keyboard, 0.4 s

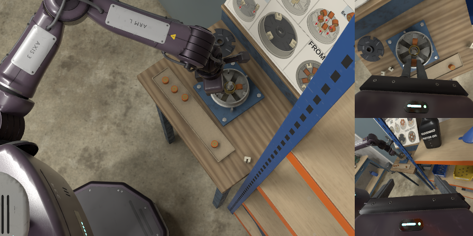R 106 975 -169, 14 51 85, 81 43 -39, 110. L 62 1208 442, 21 98 1, 6 0 -100, 14. Base. Camera 1291, -4 96 28, 100 4 0

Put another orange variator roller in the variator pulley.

L> f21 w1 x7
